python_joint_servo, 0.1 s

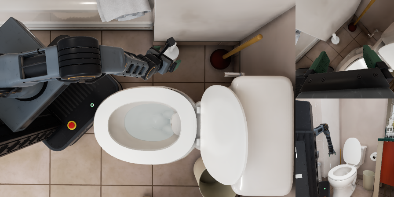R joints 39 55 106 131 20 -1, 488 -288 601, 55 -13 -82, 16 -96 25, 94. Torso joints 349. Camera 334 -364 1730, -2 1 -100, 71 -70 -2
arm.servo_j([0.685, 0.961, 1.856, 2.282, 0.341, -0.015])
arm.gripper.move(0.094)
torso.move(0.349)

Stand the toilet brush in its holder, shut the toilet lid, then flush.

arm.servo_j([0.738, 0.801, 1.969, 2.151, 0.331, -0.039])
